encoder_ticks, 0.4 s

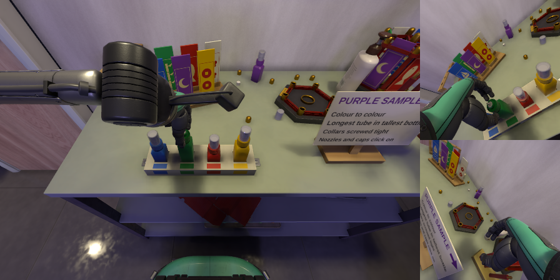R joints 79 65 -22 64 83 -98 -37, 539 -526 1049, -1 0 -100, 87 49 -1, 38, tips 15 20 124, 23 73 125, 6 73 125, -10 40 66, -21 39 60. L joints 105 45 -88 137 58 -92 91, 418 61 928, 1 -1 -100, -100 0 -1, 36, tips 15 -21 125, 24 -73 125, 6 -72 125, -10 -40 66, -21 -39 60. Torso joints 184. Base. Head 0 40. Camera 170 -1 1222, 62 0 -79, 0 -100 0
2944,2790,1793,2776,2987,936,1622,38,15,20,124,23,73,125,6,73,125,-10,40,66,-21,39,60,3247,2558,1046,3606,2706,1000,3088,36,15,-21,125,24,-73,125,6,-72,125,-10,-40,66,-21,-39,60,184,0,0,2048,2048,2508

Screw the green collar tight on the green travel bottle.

2944,2790,1793,2775,2987,936,1622,38,15,20,124,23,74,125,6,73,125,-10,39,66,-21,39,59,3247,2552,1045,3602,2708,997,3088,29,15,-27,125,24,-69,125,7,-68,125,-10,-40,66,-21,-39,60,185,0,0,2048,2047,2508
